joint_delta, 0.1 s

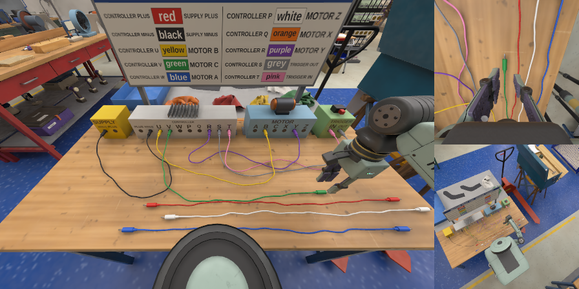R joints 116 103 -73 116 109 -99 91, 456 -342 79, 0 -1 -100, -100 -4 0, 28. Torso joints 587. Base. Head 0 46. Camera 236 0 477, 69 0 -72, 0 -100 0

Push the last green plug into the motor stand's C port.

R498485480513473516511496 E501500
